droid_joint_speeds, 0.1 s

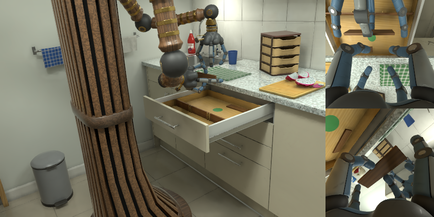R joints -88 -15 22 87 -83 -63 105, 540 24 984, 99 0 -15, 15 0 99, 40, tips 0 -31 162, 116 0 177, 0 29 162, -115 0 177. L joints 35 42 -84 97 42 -99 11, 610 55 1054, 0 0 -100, -71 70 0, 80, tips 0 49 179, 50 0 179, 0 -50 179, -50 0 179. Torso joints 654. Base. Camera -485 -1205 1413, 47 81 -35, 85 -53 -8

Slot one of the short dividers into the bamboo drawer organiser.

[-0.05, 0.07, 0.05, -0.29, -0.45, -0.10, 0.37, 0.87, 0.000, 0.000, 0.000, 0.000, 0.000, 0.000, 0.000, 0.000, 0.000, 0.000, 0.000, 0.000, -0.18, 0.00, 0.07, -0.07, -0.01, 0.01, 0.08, 0.59, 0.000, 0.000, 0.000, 0.000, 0.000, 0.000, 0.000, 0.000, 0.000, 0.000, 0.000, 0.000, 0.000, 0.000, 0.000, 0.00]
